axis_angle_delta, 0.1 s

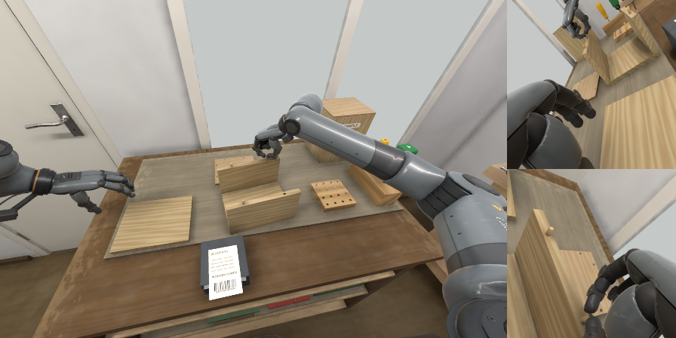R 632 -125 160, -1 0 -100, 68 73 0, 0, tips 16 35 108, 24 53 109, 6 45 63, -14 43 56. L 525 351 133, 10 -24 -97, -36 90 -26, 85, tips 17 4 123, 28 -97 125, 6 -98 125, -17 -97 122. Base. Head -8 43. Camera 133 -11 575, 73 -10 -68, -14 -99 0

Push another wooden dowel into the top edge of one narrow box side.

right position: -0.3 -0.5 1.5; rotation: -0.07 -0.20 -0.98 1.0; gripper: 0.1; thumb: 0.0 -0.4 0.0; index: 0.1 0.5 0.0; middle: 0.0 0.0 0.1; ring: 0.0 0.0 0.1
left position: -0.1 0.0 0.0; gripper: 8.5; thumb: 0.0 -0.1 0.0; index: 0.0 0.0 0.0; middle: 0.0 0.0 0.0; ring: 0.0 0.0 0.0
